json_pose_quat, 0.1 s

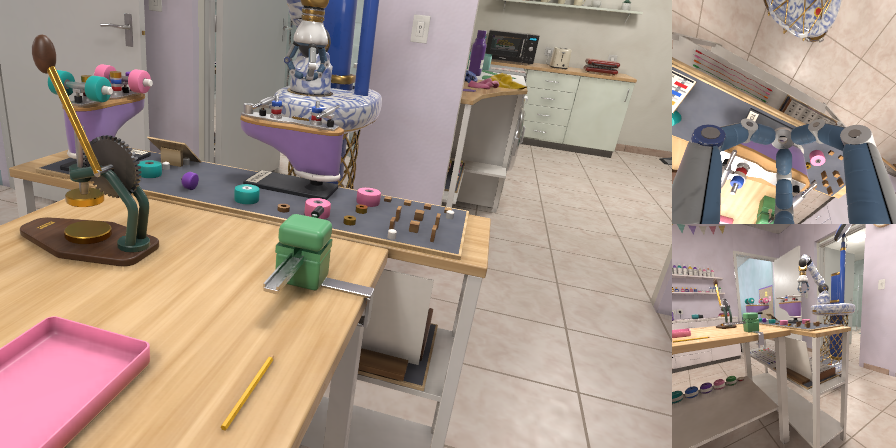R 464 140 1035, 3 -1 -100, -2 100 -1, 20, tips 0 -19 132, 15 8 133, -16 9 132. Base. Camera 1838 668 1246, -88 -26 -39, -32 94 10
{"arm": {"position": [0.464, 0.140, 1.035], "rotation": [0.013, -0.008, 1.000, -0.007], "gripper": 0.020, "thumb": [0.000, -0.019, 0.132], "index": [0.015, 0.008, 0.133], "middle": [-0.016, 0.009, 0.132]}, "base": [0.000, 0.000, 0.000]}

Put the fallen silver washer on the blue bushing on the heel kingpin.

{"arm": {"position": [0.465, 0.147, 1.054], "rotation": [0.013, -0.009, 1.000, -0.006], "gripper": 0.006, "thumb": [0.000, -0.014, 0.129], "index": [0.009, 0.005, 0.129], "middle": [-0.008, 0.005, 0.127]}}
